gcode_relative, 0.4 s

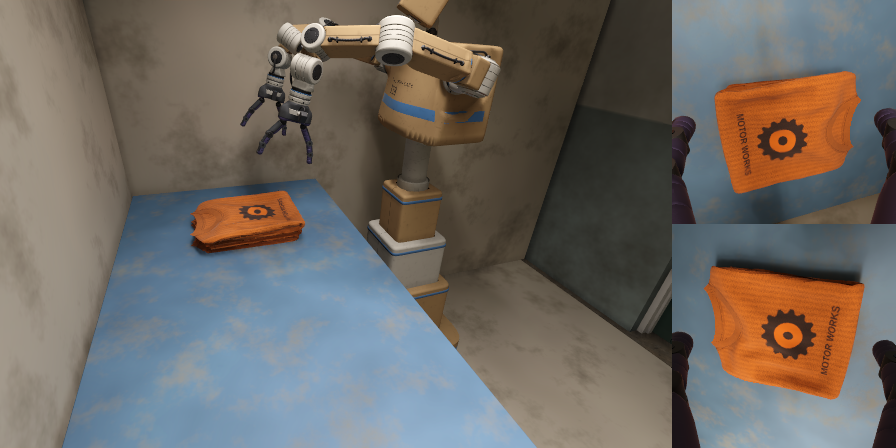R 562 -139 331, 27 0 -96, -96 0 -27, 126, tips 0 -75 146, 0 74 147. L 562 183 331, 27 0 -96, 96 0 27, 126, tips 0 74 146, 0 -74 147. Base. Camera 794 1188 662, -32 -82 -47, -94 35 4

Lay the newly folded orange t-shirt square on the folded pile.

M2
